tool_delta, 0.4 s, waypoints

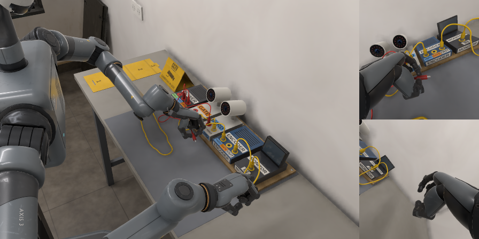R 181 718 514, 59 81 2, 67 -50 55, 13, tips 17 26 108, 26 66 109, 6 44 75, -13 40 67. L 65 871 912, 18 95 -27, -85 1 -52, 0, tips 17 -33 107, 25 -55 109, 6 -45 63, -14 -43 56. Base. Camera 927, 1 65 76, 100 -1 0

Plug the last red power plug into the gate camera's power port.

R500500500500500500501t500500500i500501500m500500500r500500501 L467474465524465536500t502494498i500507496m500500500r500500500 B500500500
